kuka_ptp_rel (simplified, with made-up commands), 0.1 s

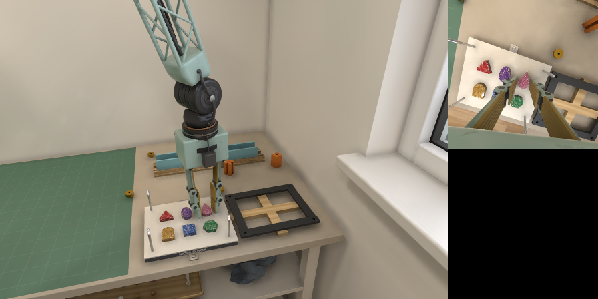R joints 7 47 114 0 20 -72, 731 -81 841, 0 0 -100, 91 -42 0, 39. Torso joints 167. Base. Camera 263 -578 1404, 65 58 -48, 66 -75 -3

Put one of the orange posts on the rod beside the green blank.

PTP_REL {A1 0.00, A2 -0.70, A3 0.09, A4 -0.02, A5 0.57, A6 0.02}
GRIP(45.1)
